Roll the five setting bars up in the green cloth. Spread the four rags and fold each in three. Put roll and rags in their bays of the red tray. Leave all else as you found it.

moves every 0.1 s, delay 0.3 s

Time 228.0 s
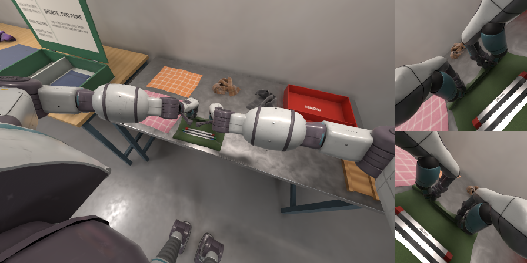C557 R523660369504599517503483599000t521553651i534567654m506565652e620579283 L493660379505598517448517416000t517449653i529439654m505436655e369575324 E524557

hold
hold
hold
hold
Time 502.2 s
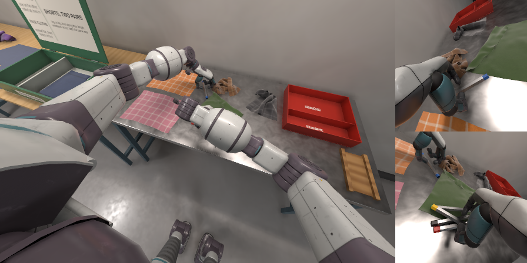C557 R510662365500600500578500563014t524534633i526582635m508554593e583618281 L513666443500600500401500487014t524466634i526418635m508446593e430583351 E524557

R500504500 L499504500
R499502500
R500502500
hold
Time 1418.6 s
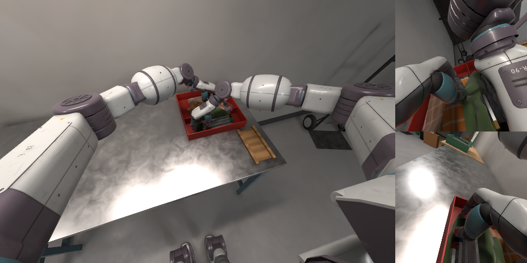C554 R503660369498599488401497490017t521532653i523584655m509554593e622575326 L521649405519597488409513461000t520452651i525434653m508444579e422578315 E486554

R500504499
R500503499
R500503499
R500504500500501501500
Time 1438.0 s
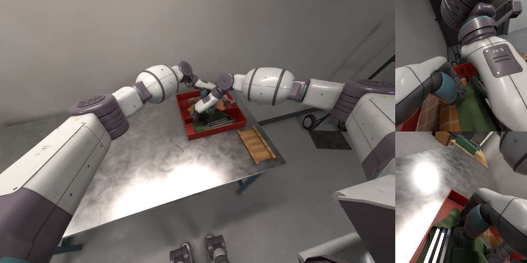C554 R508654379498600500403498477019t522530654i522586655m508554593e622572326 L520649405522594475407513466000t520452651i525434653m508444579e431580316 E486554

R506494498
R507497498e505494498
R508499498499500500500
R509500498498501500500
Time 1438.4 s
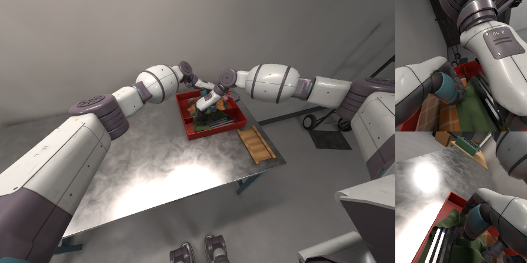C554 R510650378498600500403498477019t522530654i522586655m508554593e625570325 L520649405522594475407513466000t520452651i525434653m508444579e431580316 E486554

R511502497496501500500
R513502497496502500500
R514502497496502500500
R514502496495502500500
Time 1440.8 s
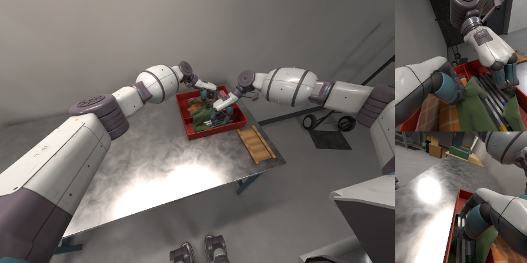C554 R530652373496597476401493488020t522530653i523586655m508554593e634570318 L520649405522594475407513466000t520452651i525434653m508444579e431580316 E486554

R501507500498500499500t500499500i499501500
R500507501498500500500
R500508501498500500500
R501507501
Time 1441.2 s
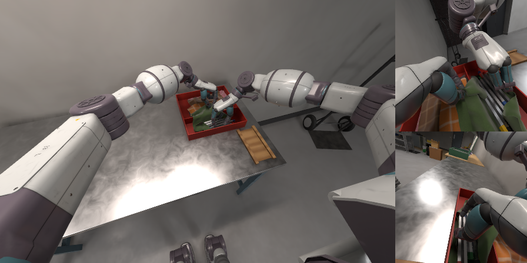C554 R531654373496596472401492488023t521528653i523588655m508554593e632571319 L520649405522594475407513466000t520452651i525434653m508444579e431580316 E486554

R501506500499501500500
R501506500499501500500
R500506500498500500500
R500504501
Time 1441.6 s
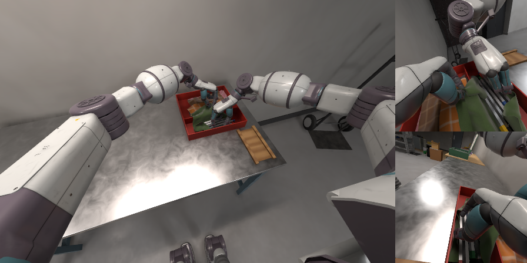C554 R532657373496595469401492488023t521528653i522588655m508554593e631573320 L520649405522594475407513466000t520452651i525434653m508444579e431580316 E486554

R500503501
hold
R500501499499501500500
hold
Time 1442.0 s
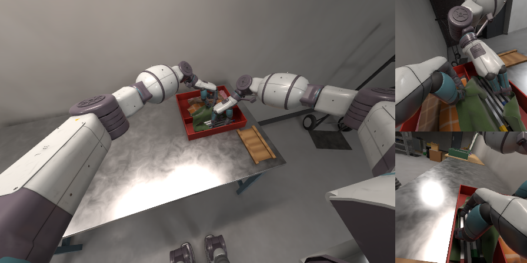C554 R532660374496594467401492489023t521528653i522588655m508554593e629574320 L520649405522594475407513466000t520452651i525434653m508444579e431580316 E486554

R500501500t500501500i500499500
hold
Rt500502500
R500502500499500500500t500503500i500498500
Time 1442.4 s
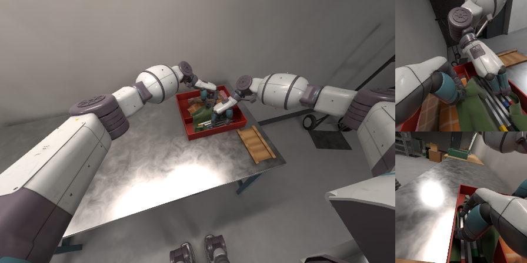C554 R532660374496594466401492490023t521528653i522588655m508554593e629575320 L520649405522594475407513466000t520452651i525434653m508444579e431580316 E486554

Rt501507499i501494499m500500498
Rt501512498i502488498m500499496
Rt501513497i502487497
Rt500514497i502486497m500500496
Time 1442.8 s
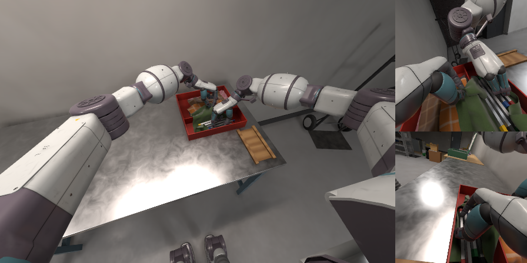C554 R532660374495594466401491490021t522529653i522588655m508554593e629575320 L520649405522594475407513466000t520452651i525434653m508444579e431580316 E486554

R500501500499501500500t499511497i501489497m500500496
Ri500494499m500500496
R499500500t499501500i500500501m500500496
R499500500500500501500t499497502i499504502m500500496
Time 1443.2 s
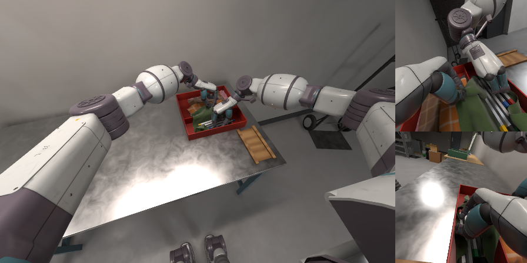C554 R532660373495594465401491490001t524542651i524575652m508553589e629575320 L520649405522594475407513466000t520452651i525434653m508444579e431580316 E486554

R499501500m500500496
R499501500499500501500t498489503i498510503m500501509
R499501500499501501500t498492502i498509503m500501511
R499501500i499506503
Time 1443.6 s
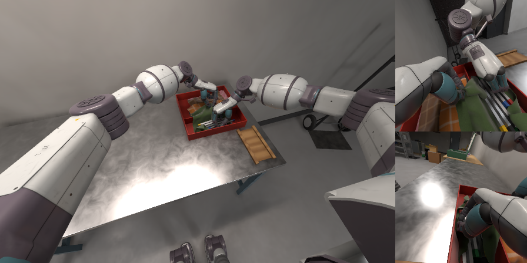C554 R531660373494593465401491491000t523547650i525570652m509554584e629575320 L520649405522594475407513466000t520452651i525434653m508444579e431580316 E486554

R499502500500501501500t499500501
R498503500500500502500t500502501i500499501
R499503500500501502500t500507499i500496499m500500499
R499503499499501502500t501517496i502487496m500500496
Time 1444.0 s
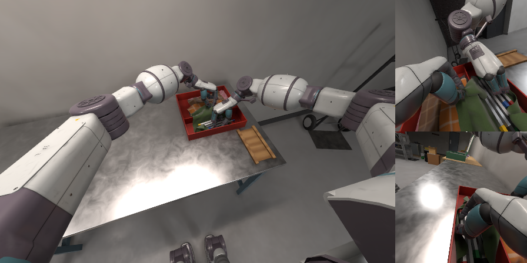C554 R531660373493593464401489492007t521538653i524577654m509554592e629576320 L520649405522594475407513466000t520452651i525434653m508444579e431580317 E486554

R499503499499501502500t501524492i503480493
R499502500500501503500t502529488i505473488m500500496
R499501500500502504500t502524489i504479490m500500496
R499500500500502505500t501517493i503484493m500500496
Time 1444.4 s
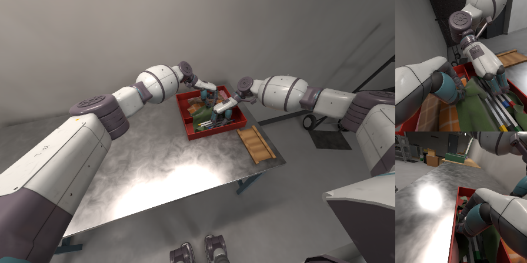C554 R530660373490593464401487493003t522541653i524574655m509554593e630577319 L520649405522594475407513466000t520452651i525434653m508444579e431580317 E486554

R499500499499502505500t500511496i501490496m500500496
Rt500506498i500494498m500500496
R500501500500501501500m500500496
Rt500508498i501493498m500500496
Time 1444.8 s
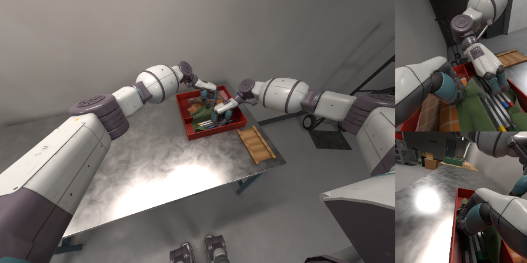C554 R530660373484592463402481495000t523552651i526566652m509555586e631578317 L520649405522594475407513466000t520452651i525434653m508444579e431580316 E486554

Rm500500496
Rm500501497
Ri501492497
Rt501509497
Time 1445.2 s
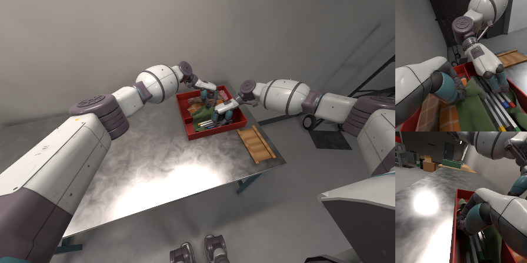C554 R530660373481591463402478497000t522551651i525567653m509555582e631579316 L520649405522594475407513466000t520452651i525434653m508444579e431580316 E486554

hold
hold
R500499500
R500497500e500496502
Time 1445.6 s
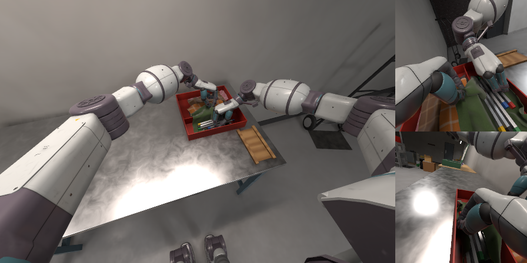C554 R530660373481591463402478497000t522552652i525567653m509556579e631579316 L520649405522594475407513466000t520452651i525434653m508444579e431580316 E486554

R500496500e501495502
R500495500
R500495500
R500494501
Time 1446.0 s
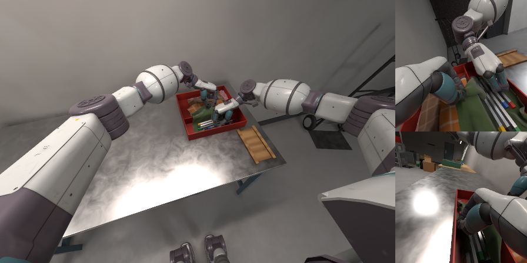C554 R530660373481591463402478497000t522552652i525567653m509556579e631578317 L520649405522594475407513466000t520452651i525434653m508444579e431580316 E486554

R500495500
R500497500
Rt501512496i502488496
Rt499496502i499505502m500499514
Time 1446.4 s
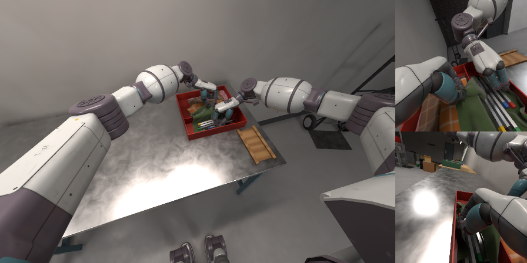C554 R530658373481591463402478497000t522552652i525567653m509556579e632577317 L520648405522594475407513466000t520452651i525434653m508444579e431580316 E486554

Rt499499502i499502502
Rt500500501i500500501
Rt500504500i500497500
R500499500t500505500i501495500
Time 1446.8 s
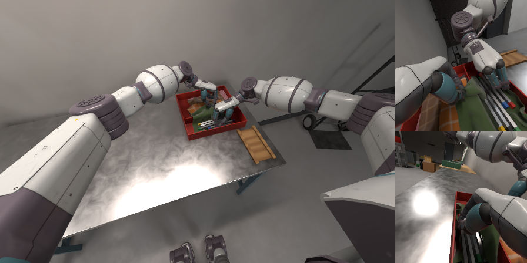C554 R530657373481591463402478497000t522551652i525567654m509555581e632577317 L520649405522594475407513466000t520452651i525434653m508444579e431580316 E486554

R500498500501499500500t500505500
Ri501494499
hold
Rt501515495i502485495m500500498
